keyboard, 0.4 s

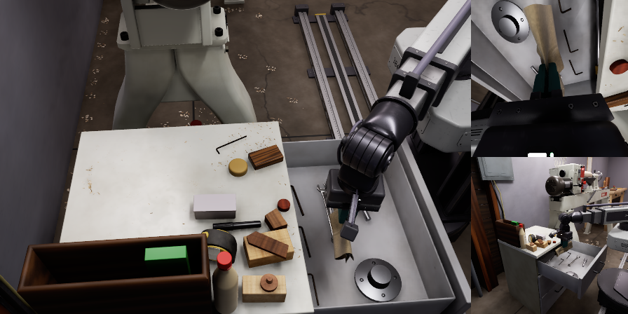R 217 734 460, 0 100 0, -100 0 10, 3. Base. Camera 1383, 0 77 63, 100 0 0

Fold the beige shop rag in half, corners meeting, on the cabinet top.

> f40 x3
